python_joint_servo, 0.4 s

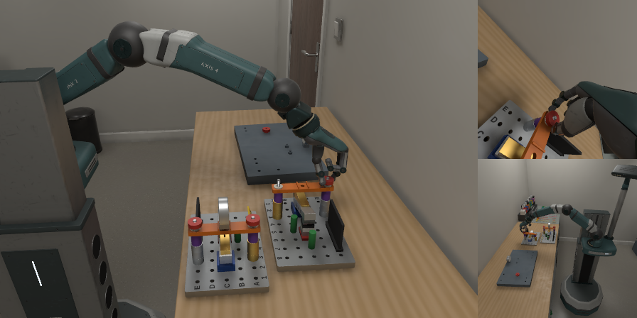R joints 104 51 62 29 -12, -106 -722 127, -12 1 -99, -8 -100 0, 5, tips 2 33 124, 27 61 125, 7 44 71. Torso joints 620. Base. Camera -880 -467 596, 88 -5 -46, -6 -100 -2
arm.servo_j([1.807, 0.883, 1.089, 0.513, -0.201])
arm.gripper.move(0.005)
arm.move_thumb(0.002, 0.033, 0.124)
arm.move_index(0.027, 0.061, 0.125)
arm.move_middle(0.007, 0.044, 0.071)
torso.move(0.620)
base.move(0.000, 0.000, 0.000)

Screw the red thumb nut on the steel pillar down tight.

arm.servo_j([1.809, 0.881, 1.090, 0.512, -0.202])
arm.gripper.move(0.000)
arm.move_thumb(0.018, 0.043, 0.121)
arm.move_index(0.018, 0.052, 0.121)
